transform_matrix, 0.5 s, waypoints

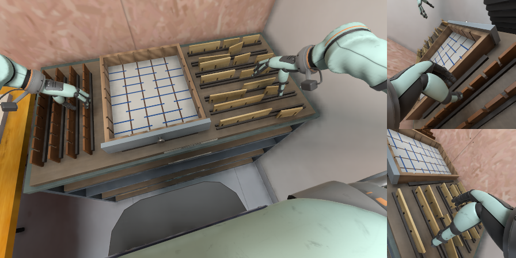R 402 -347 192, 0 0 -100, 91 42 0, 81, tips 13 -10 103, 18 89 104, 3 90 105. L 531 241 101, 0 0 -100, -1 100 0, 24, tips 13 -21 105, 18 -58 105, 3 -58 105. Base. Camera 124 -20 587, 42 -15 -89, -27 -96 3
right matrix: -0.420 0.908 -0.002 0.402 0.908 0.420 -0.002 -0.347 -0.001 -0.002 -1.000 0.192; gripper: 0.081; thumb: 0.013 -0.010 0.103; index: 0.018 0.089 0.104; middle: 0.003 0.090 0.105
left matrix: -1.000 -0.009 0.000 0.531 -0.009 1.000 -0.004 0.241 0.000 -0.004 -1.000 0.101; gripper: 0.024; thumb: 0.013 -0.021 0.105; index: 0.018 -0.058 0.105; middle: 0.003 -0.058 0.105
base: 0.000 0.000 0.000

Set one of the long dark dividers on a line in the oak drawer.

right matrix: -0.420 0.908 0.001 0.402 0.908 0.420 0.000 -0.347 0.000 0.001 -1.000 0.191
left matrix: -1.000 -0.008 0.000 0.530 -0.008 1.000 -0.003 0.241 0.000 -0.003 -1.000 0.095; gripper: 0.023; thumb: 0.013 -0.023 0.105; index: 0.018 -0.057 0.106; middle: 0.004 -0.057 0.105
